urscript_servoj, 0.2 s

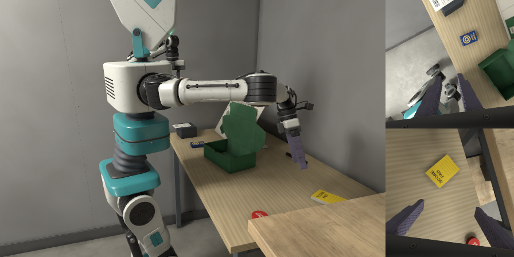R joints 98 54 -108 91 75 -87 75, 515 -419 933, 7 -35 -93, -62 -75 24, 115. L joints 119 63 -85 127 -60 106 -51, 306 248 1128, 0 0 -100, 86 -50 0, 36. Torso joints 391. Base. Camera -235 -1009 1342, 44 85 -29, 89 -46 -2
servoj([1.7063, 0.9448, -1.8896, 1.5816, 1.3171, -1.5225, 1.3120]) # right
rq_move(26) # right
servoj([2.0840, 1.1035, -1.4794, 2.2198, -1.0414, 1.8504, -0.8937]) # left
rq_move(184) # left
set_torso([0.391])
set_base([0.000, 0.000, 0.0000])

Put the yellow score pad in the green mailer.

servoj([1.6562, 0.8686, -1.9108, 1.4386, 1.2664, -1.4584, 1.5014]) # right
servoj([2.0880, 1.1009, -1.4767, 2.2145, -1.0355, 1.8554, -0.8935]) # left
set_torso([0.388])
